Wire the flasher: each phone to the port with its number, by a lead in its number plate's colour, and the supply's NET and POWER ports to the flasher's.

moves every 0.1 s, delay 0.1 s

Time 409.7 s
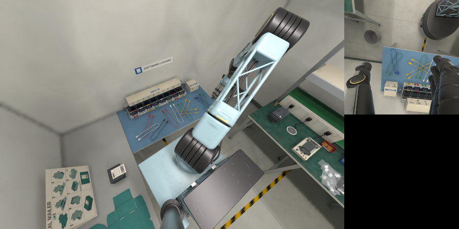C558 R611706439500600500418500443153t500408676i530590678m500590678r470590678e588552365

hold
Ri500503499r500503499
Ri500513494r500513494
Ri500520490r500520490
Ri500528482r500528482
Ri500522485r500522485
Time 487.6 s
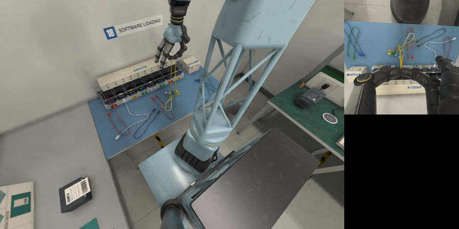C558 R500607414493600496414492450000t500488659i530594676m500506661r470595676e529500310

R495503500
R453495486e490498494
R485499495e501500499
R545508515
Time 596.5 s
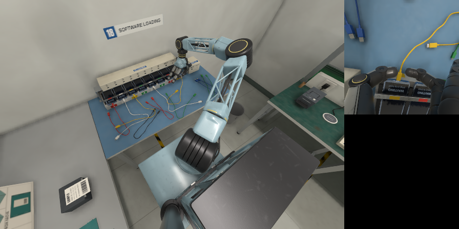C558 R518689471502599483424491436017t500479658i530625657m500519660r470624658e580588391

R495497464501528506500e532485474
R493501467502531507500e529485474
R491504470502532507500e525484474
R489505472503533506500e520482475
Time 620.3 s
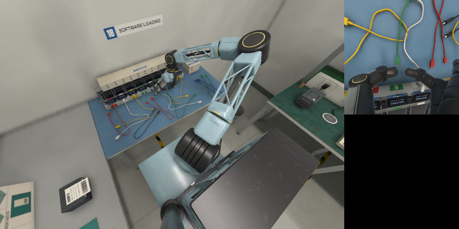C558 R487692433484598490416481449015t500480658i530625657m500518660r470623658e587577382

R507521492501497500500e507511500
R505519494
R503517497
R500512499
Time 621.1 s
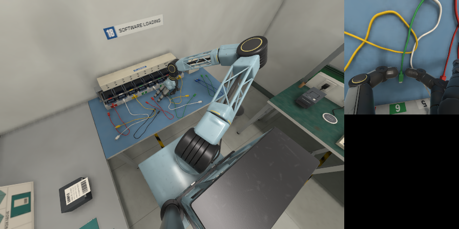C558 R491705429484598490418481446015t500480657i530625657m500518660r470623658e589582383

R500501499t500504501m500495500
hold
Rt500504501m500495500
Rt500504500m500495500
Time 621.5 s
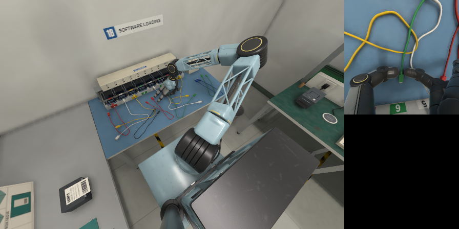C558 R491705429484598490418481446009t500482658i530625657m500515660r470623658e589582383

Rm500495500
Rt500504500m500495500
Rt500504500m500495500
Rt500504500m500495500
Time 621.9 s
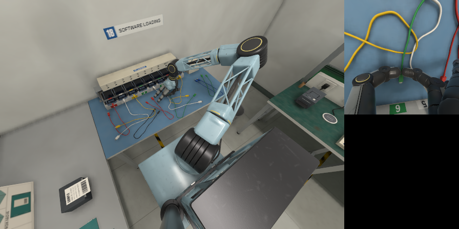C558 R491705429484598490418481446000t500486658i530625657m500509660r470623658e589582383

Rt500499500m500499499
Rt500505497i500497503m500490494r500499500
Rt500510494i500494505m500482488r500496503
Rt500515491i500493506m500476483r500493506
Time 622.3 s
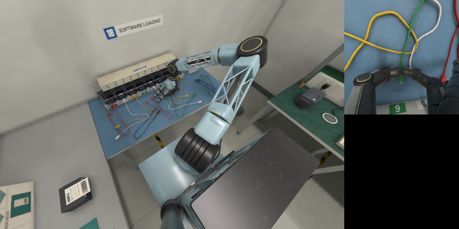C558 R491705429484598490418481446000t500487658i530624657m500508661r470623659e589582383

R500498500i500492506r500493505
R499495500t500511493i500492506m500481488r500494505
R500487500t500508495i500492506m500486491r500493505
R500480500t500507496i500492505m500488493r500492505e504492494
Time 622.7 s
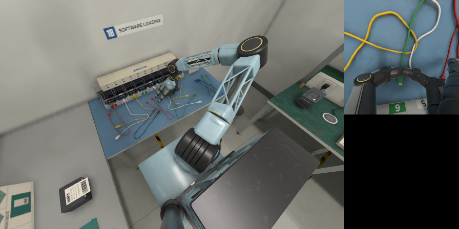C558 R491705429484598490418481446000t500488658i530615664m500507661r470612667e589582383

R501475500i500492505r500495503
R500477500i500492505
R499486500i500492505r500497502
R499495500i500492505r500496502
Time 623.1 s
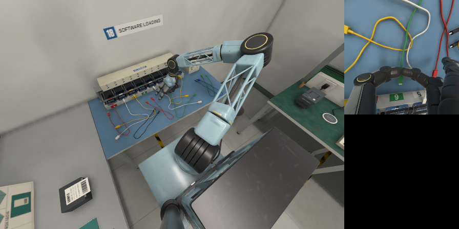C558 R491696429484598490418481446000t500488658i530606671m500507661r470605671e590577380

Ri500493504
Rr500498501
R499499501i500498501r500498501
R497497508499500496500r500497501
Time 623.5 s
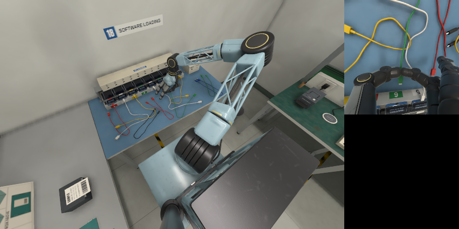C558 R491694429484598490418481446000t500488658i530598676m500507661r470601674e590577380

R493495515498499491500r500498501
R486495524498499488500t500508495m500487492r500498501e457495524
R483496528498499488500r500497501e454500526
R485499526499500492500r500498501e463504521
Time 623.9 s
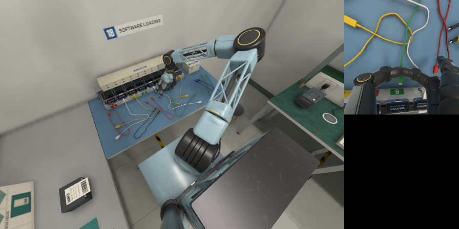C558 R488693435494599488417488446000t500488658i530597676m500507661r470599675e580575386

R488501520t500509494m500484490r500498501e478505513
R494501511501500499500t500511493m500482488r500498501e490504506
R498500504t500509494i500499500m500484490
Rt500511493m500482488r500498501
